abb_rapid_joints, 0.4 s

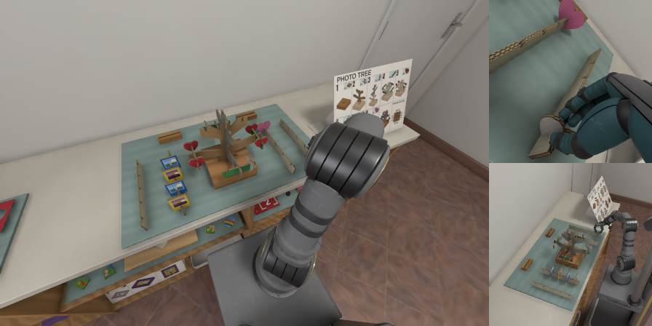R joints 49 11 -14 111 48 51 -92, 333 -308 61, 0 0 -100, 100 0 0, 17, tips 13 24 104, 18 54 106, 3 55 105. Torso joints 410. Base. Head -23 51. Camera 9 128 577, 58 -25 -78, -39 -92 0
MoveAbsJ [49.3,10.5,-14.1,111.4,47.9,50.6,-91.6], vmax, fine, tool0;
g_MoveTo 17.2;
Set_thumb [12.6,24.4,104.1];
Set_index [17.8,53.8,105.6];
Set_middle [3.0,54.7,104.9];
Set_torso [410.2];
Set_base [0.0,0.0,0.0];
Set_head [-23.2,50.9];

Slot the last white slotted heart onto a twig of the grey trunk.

g_MoveTo 6.6;
Set_thumb [12.6,29.5,104.1];
Set_index [17.8,46.1,105.3];
Set_middle [3.0,48.4,104.9];
Set_head [-23.1,50.8];
